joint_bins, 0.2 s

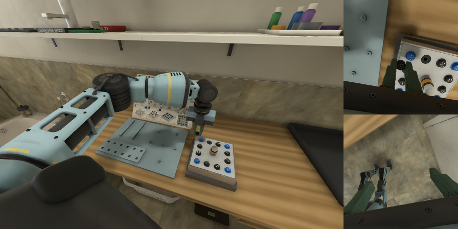R joints 29 115 17 123 -55 96 -143, 315 -386 316, 0 0 -100, 0 -100 0, 110. L joints 118 27 -100 80 97 -85 65, 570 160 124, -1 1 -100, 23 -97 -1, 16. Torso joints 450. Base. Head 32 36. Camera 162 46 520, 69 43 -59, 53 -85 0

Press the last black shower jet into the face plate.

128 128 128 128 128 128 128 255 125 107 126 108 131 132 128 0 128 128 128 128 128 128
